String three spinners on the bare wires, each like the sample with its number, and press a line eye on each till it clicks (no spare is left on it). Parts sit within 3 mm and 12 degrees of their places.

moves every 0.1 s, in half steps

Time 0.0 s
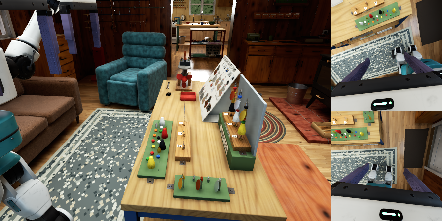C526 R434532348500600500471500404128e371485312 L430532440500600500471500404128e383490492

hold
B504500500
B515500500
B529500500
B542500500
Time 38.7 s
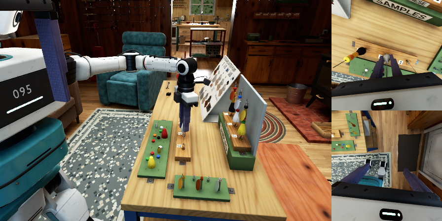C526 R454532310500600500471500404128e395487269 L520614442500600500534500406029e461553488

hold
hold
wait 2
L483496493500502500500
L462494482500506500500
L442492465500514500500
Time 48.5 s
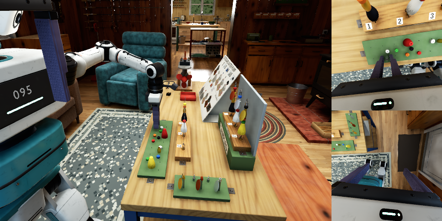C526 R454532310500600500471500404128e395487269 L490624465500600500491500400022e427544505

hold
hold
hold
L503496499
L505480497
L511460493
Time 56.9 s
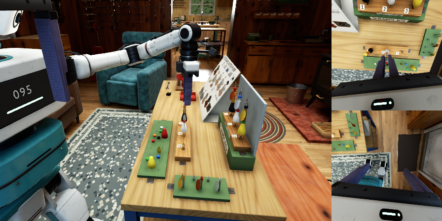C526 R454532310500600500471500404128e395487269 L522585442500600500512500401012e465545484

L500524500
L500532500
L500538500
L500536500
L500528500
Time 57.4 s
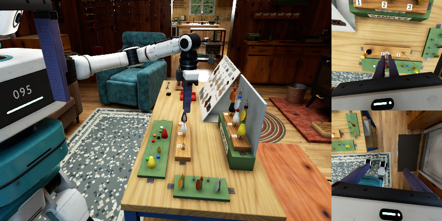C526 R454532310500600500471500404128e395487269 L522594442500600500512500401012e464547485

L500516500500500500514
L500508500
hold
hold
hold
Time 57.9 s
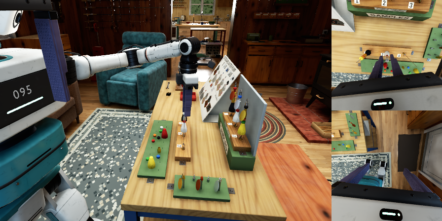C526 R454532310500600500471500404128e395487269 L522596442500600500512500401026e464548486

hold
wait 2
L487488496500502500500
L468478488500504500500
L449480469500508500500
L439490449500512500507
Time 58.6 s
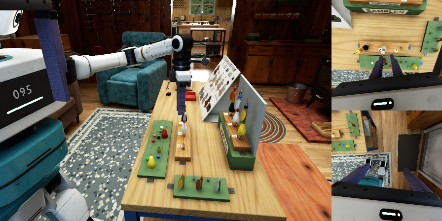C526 R454532310500600500471500404128e395487269 L513592437501600500508500400026e462547487

L439510434499514502500e504500499
L446528426499514502500e512502489
L453540422499514502500e521508479
L456548421499514502500
L458550421499514502500
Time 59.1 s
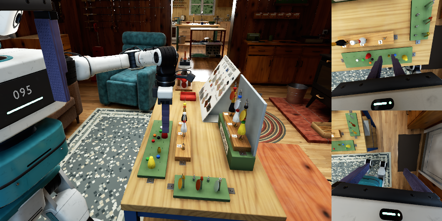C526 R454532310500600500471500404128e395487269 L499602417500600501494501400033e466549483

L460546422498514499500
L459542424498514499500
L458538428497514501500
L464528440499510502500
L475518459500508500500
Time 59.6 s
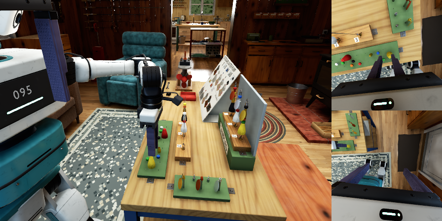C526 R454532310500600500471500404128e395487269 L489612398500600501483501401033e475555472

L485508481
L496502494
hold
hold
L500514500
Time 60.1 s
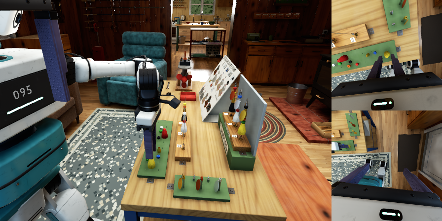C526 R454532310500600500471500404128e395487269 L488613397500600500481500402033e476555470

L500530500
L499542502e496508507
L502546501
L500536500
L500522500
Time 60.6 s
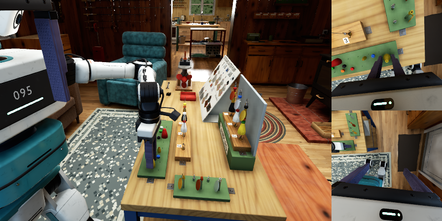C526 R454532310500600500471500404128e395488269 L488623397500600500481500402033e475558470

L500510500
hold
hold
L500500500500500500467
hold
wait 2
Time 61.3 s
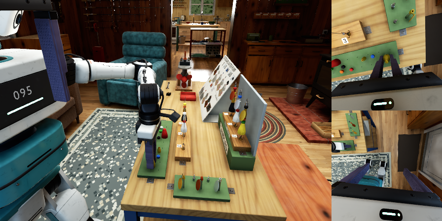C526 R454532310500600500471500404128e395488269 L488624397500600500482500402024e475559471

hold
hold
L500496500
L501478503
L506456506
L524434518
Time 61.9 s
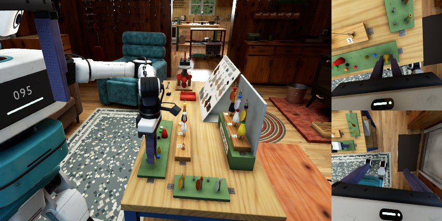C526 R454532310500600500471500404128e395488269 L489617398500600500481500402023e475557471

L543420530500498500500
L551416537500496500500
L554416540
L558418542502498501500
L557420544e497456503
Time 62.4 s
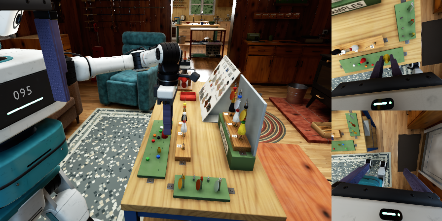C526 R454532310500600500471500404128e395488269 L504594408500600500484500401023e474548474

L559424544500498500500e497448501
L561432545501496498500e496450501
L553460538e496466501
L539486529
L520498515
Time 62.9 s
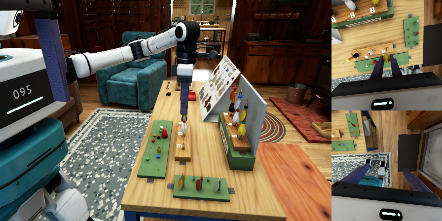C526 R454532310500600500471500404128e395487269 L517582418500600500486500401023e473538474

hold
hold
hold
L500506500
L500512500
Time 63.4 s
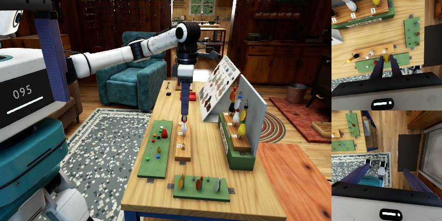C526 R454532310500600500471500404128e395487269 L518583418500600500485500401023e473538474

L500512500
L500510500
L500508500
L500508500
hold
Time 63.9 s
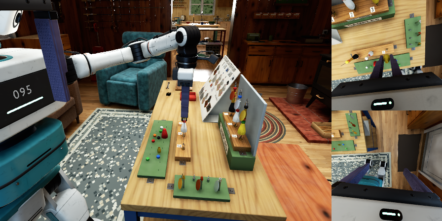C526 R454532310500600500471500404128e395487269 L518585418500600500485500401023e473539475

hold
hold
L500516500
L500534500
L500556500
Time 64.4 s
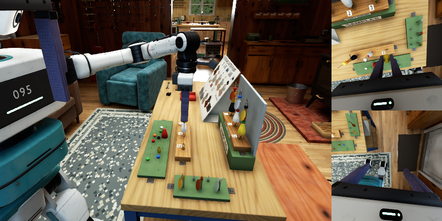C526 R454532310500600500471500404128e395487269 L518591418500600500486500401023e472541475

L500570500
L500576500
L500574500
L500564500e496516507
L500552500
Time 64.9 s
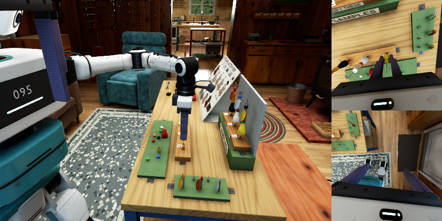C526 R454532310500600500471500404128e395487269 L518610418500600500486500401023e471548477

L500536500
L500524500500500500514
L500510500
hold
hold
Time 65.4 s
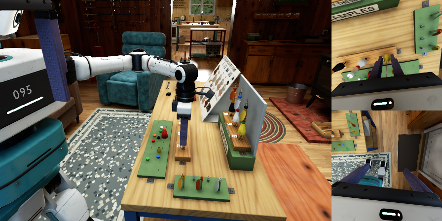C526 R454532310500600500471500404128e395487269 L518614418500600500486500401037e471550477

L500500500
hold
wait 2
L484496503
L467494511500498500500
L450490526
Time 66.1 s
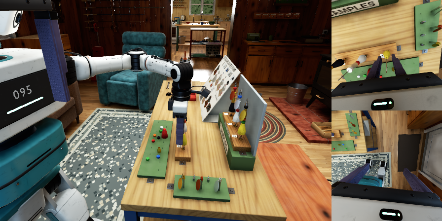C526 R454532310500600500471500404128e395487269 L513613420500600500486500401037e469549480

L442488544499498502483
L448490565
L460492580500498500500
L466494586500496500500
L468494586
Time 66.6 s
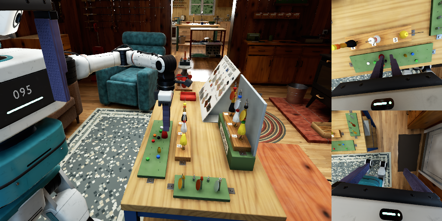C526 R454532310500600500471500404128e395487269 L501611440501600500489500401020e452548495

L469502583501498503500
L470514574
L479522552502498501500
L488524530500498500500
L494518513
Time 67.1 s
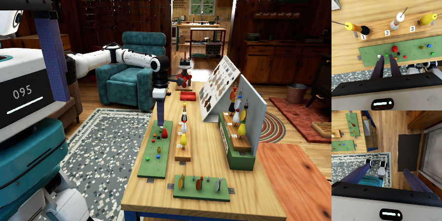C526 R454532310500600500471500404128e395487269 L495616455500600499490499400020e436547503

hold
hold
hold
L501512498
L500526500
L500534500
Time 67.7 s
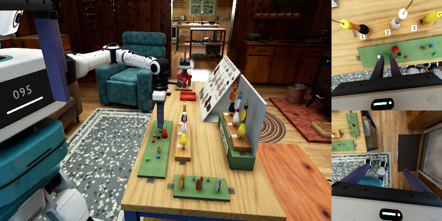C526 R454532310500600500471500404128e395487269 L495619455500600500490500400020e437547503

L500536500
L500530500
L500520500
L500508500
L500502500
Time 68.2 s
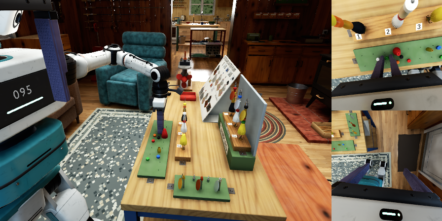C526 R454532310500600500471500404128e395487269 L495625455500600500490500400020e437548502

hold
L500500500500500500480
hold
hold
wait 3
L500490500
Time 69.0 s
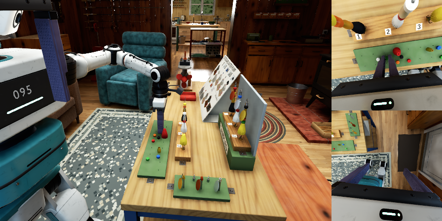C526 R454532310500600500471500404128e395487269 L495625455500600500490500400012e437548502

L500470500
L504448493
L513428479
L522420465500502500500
L530422453
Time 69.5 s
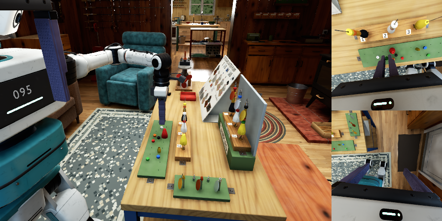C526 R454532310500600500471500404128e395487269 L497610451501600499490500401012e441547501

Re502500501 L537428445502502501500e570488464
L538432439
L542436436500502500500
L542442434
L545446432500502500500
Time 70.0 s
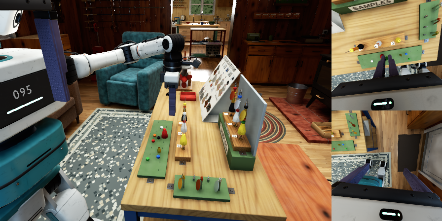C526 R454532310500600500471500404128e395487269 L508591434500600500488500401012e461544488

L546452429500504500500
L540466435
L530484451
L520494471
L508500488
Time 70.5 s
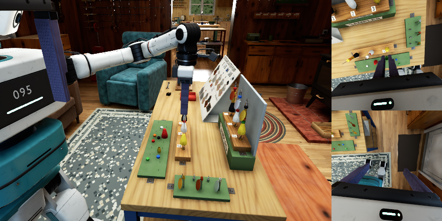C526 R454532310500600500471500404128e395487269 L517583419499600500486500401012e473540474

hold
hold
L500500500
L500502500
L500506500
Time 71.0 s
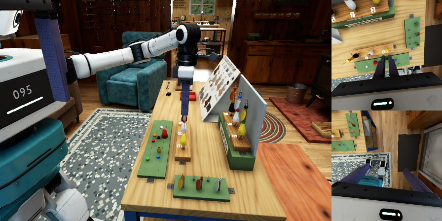C526 R454532310500600500471500404128e395487269 L518584418500600500486500401012e473540474

L500512500
L500514500
L500520500e496500505
L500532500
L500546500
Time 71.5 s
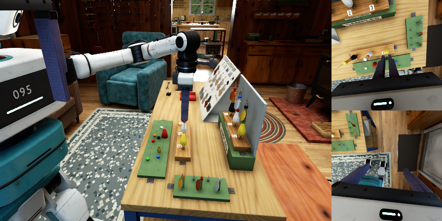C526 R454532310500600500471500404128e395487269 L518590418500600500486500401012e473541475

L500560500
L500560500
L500552500
L500538500
L500526500
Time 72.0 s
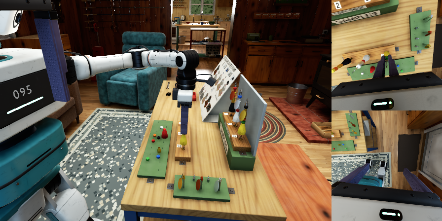C526 R454532310500600500471500404128e395487269 L518604418500600500486500401012e472547477

L500514500500500500514
hold
hold
L500500500
hold
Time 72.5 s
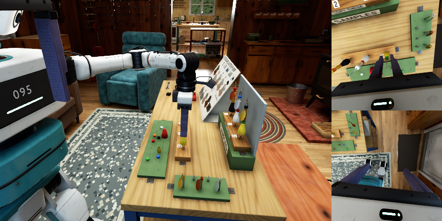C526 R454532310500600500471500404128e395487269 L518605418500600500486500401026e472547477

hold
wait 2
L482498505
L460498513500502500500
L440504531
L427512550500502500496
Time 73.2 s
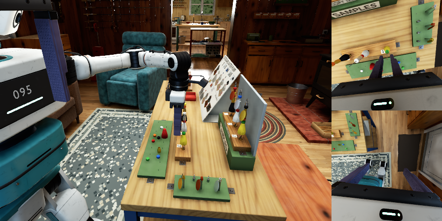C526 R454532309500600500471500404128e395487269 L510605422500600500485500401026e467548483

L429522564500504500500
L437530572
L440536575499502502500
L443534572499504502500
L455526555
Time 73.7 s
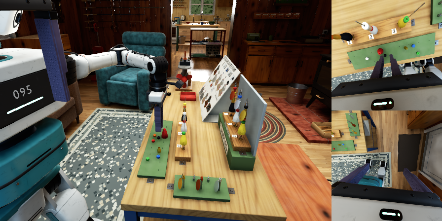C526 R454532310500600500471500404128e395487269 L492613441500600500482500402022e444548499

L468516536
L482508517
hold
hold
hold
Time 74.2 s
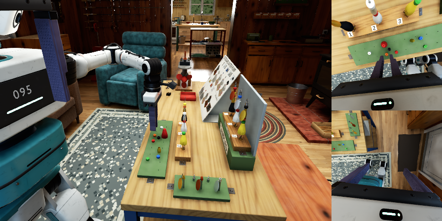C526 R454532310500600500471500404128e395487269 L488616446500600500482500402022e438547502

L500514500
L500526500
L499534502
L500536500
L500530500
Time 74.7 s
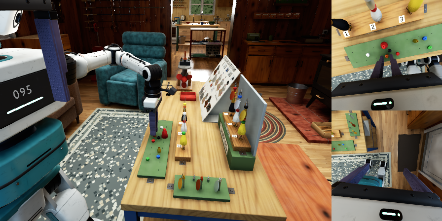C526 R454532310500600500471500404128e395487269 L488623446500600500482500402022e438548502

L500520500
hold
L500502500
L500500500500500500478
hold
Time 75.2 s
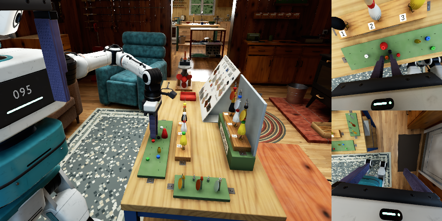C526 R454532310500600500471500404128e395487269 L488625446500600500482500402022e438548502

hold
hold
L500498500
L503482499
L506466496
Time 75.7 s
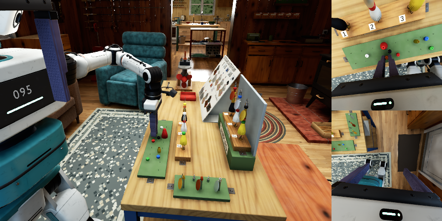C526 R454532310500600500471500404128e395487269 L488622446500600500482500402012e438548502

L521452479500502500500
L539440464
Re502500501 L547434458500502500500e562494469
L548432456
L545430458500502500500
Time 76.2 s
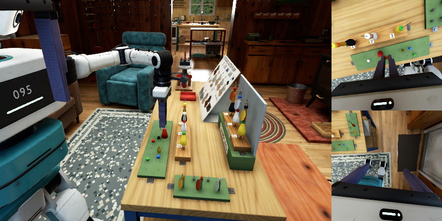C526 R454532310500600500471500404128e395487269 L499605436500600500480500402012e451547496

L543430457500502500500
L545428458500502500500
L544428460
L548436456501502498500
L548448454501502498500
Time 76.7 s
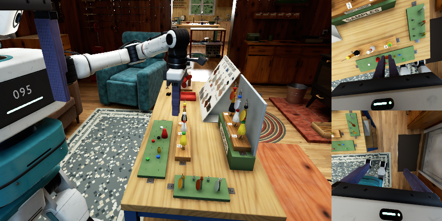C526 R454532310500600500471500404128e395487269 L511586424500600500478500402012e467543482

L542468461
L532488472501502498500e522488469
L517498487e509488486
Le501494498
hold
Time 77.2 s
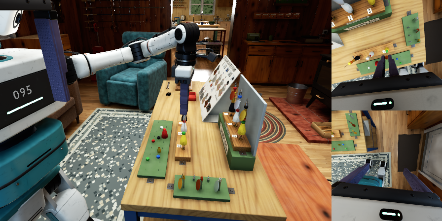C526 R454532310500600500471500404128e395487269 L517583419500600500477500403012e473539475

L500502500
hold
hold
L500504500
L500510500
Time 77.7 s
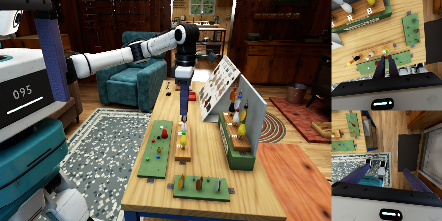C526 R454532310500600500471500404128e395487269 L517584419500600500477500403012e473540475

L500512500
L500516500
L500532500
L500550500
L500560500
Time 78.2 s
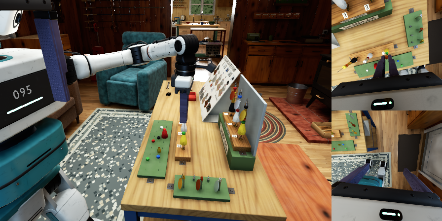C526 R454532310500600500471500404128e395487269 L517593419500600500477500403012e472543476

L500558500
L500544500
L500528500500500500514
L500514500
hold
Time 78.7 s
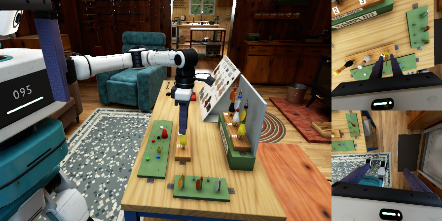C526 R454532310500600500471500404128e395487269 L517602419500600501477501403026e471547477

L500500500
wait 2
L484498503
L465498506
L442512505498502499500
L426528502499504502496
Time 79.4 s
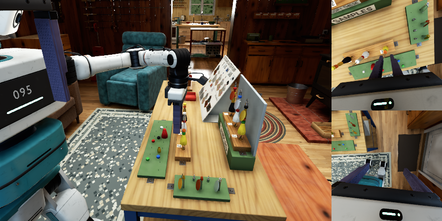C526 R454532310500600500471500404128e395487269 L509603419501600500477500403026e468547481

L426548495499506502500
L439560489
L453550489499502502500
L466530493499502502500e491504510
L482514498e494498506
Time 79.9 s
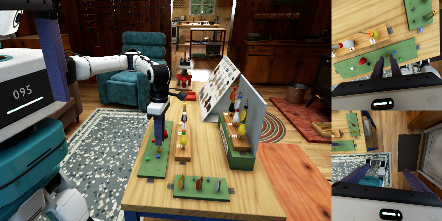C526 R454532310500600500471500404128e395487269 L494615418500600500474500404022e463551486

L494504500e500494500
Re496498505 Le501498498
hold
hold
L501512498
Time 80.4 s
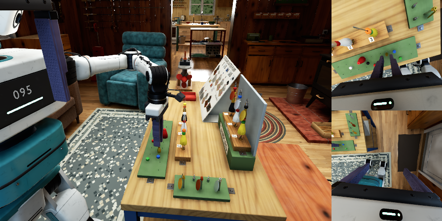C526 R454532310500600500471500404128e395487270 L493616418500600500474500404022e463550486

L501526498
L500534500
L499538502
L500530500
L500518500
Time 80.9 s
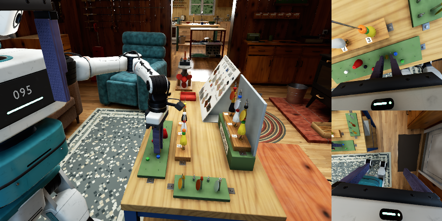C526 R454532310500600500471500404128e395487270 L493624418499600500473500404022e463553486

L500508500
hold
hold
L500500500501500498478
hold
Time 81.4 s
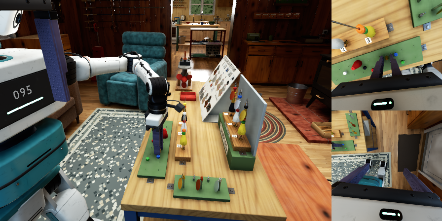C526 R454532310500600500471500404128e395487270 L493625418500600500473500404022e463553486

hold
hold
hold
hold
L500496500
L502482501
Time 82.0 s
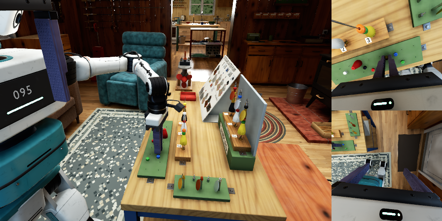C526 R454532310500600500471500404128e395487270 L493624418500600500473500404012e463553486

L504466499
L521446500500494500500
L537428501499486502500
L544420501499480502500
L544418501502476501500
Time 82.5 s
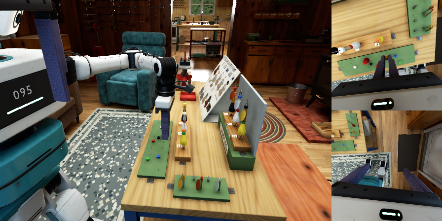C526 R454532310500600500471500404128e395487270 L501607418500600499485499401012e465549484

L542416501502474501500e520468477
L541416503500474500500
L543418503501476498500
L544428501501478498500
L542452501500482500500
